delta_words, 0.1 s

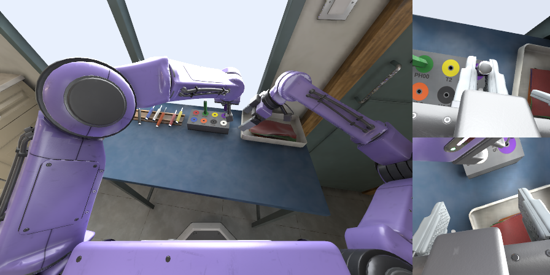R 163 408 420, -44 87 23, 32 -9 94, 93. L 91 391 503, 10 79 61, 99 0 -17, 15. Base. Head 0 52. Camera 518, 0 79 62, 100 0 0

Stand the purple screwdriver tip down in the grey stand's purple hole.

R right 0 L down 6 tipaway 0 close 15 B500500500 E499501
